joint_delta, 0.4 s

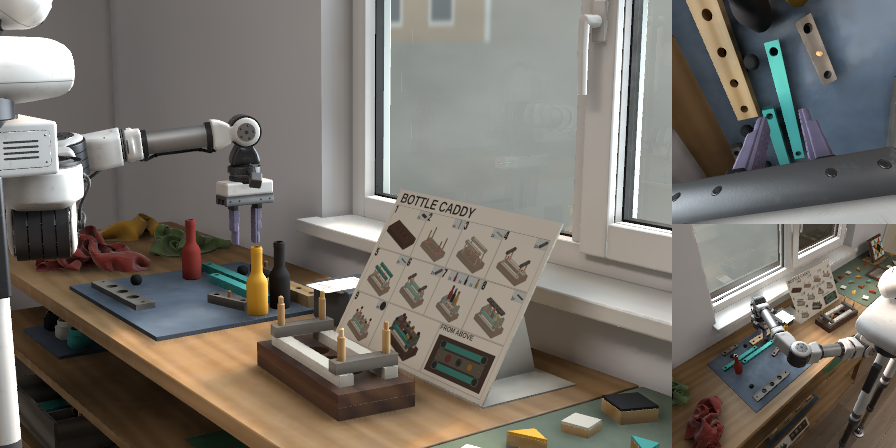R joints -71 100 84 90 79 96 70, 736 233 133, 0 0 -100, -100 0 0, 35. Torso joints 586. Base. Camera -248 -1573 538, 55 82 -18, 83 -56 0

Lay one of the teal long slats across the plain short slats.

R498492508507509491496500 B500500500
